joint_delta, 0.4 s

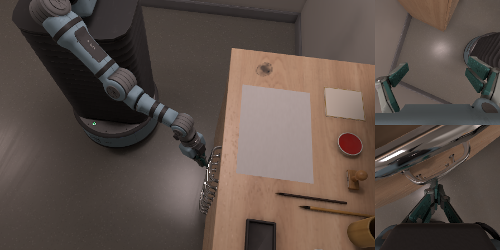R joints 43 24 36 12 -59 13, 539 -469 2, 34 -21 -92, -51 -86 0, 0. L joints 56 7 67 18 -115 118, 545 219 194, 15 -20 -97, -90 -43 -5, 120. Torso joints 262. Camera 520 -838 1108, -5 42 -90, 99 14 1

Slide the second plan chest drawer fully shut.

R530494455493527490500 L501501496501503499500
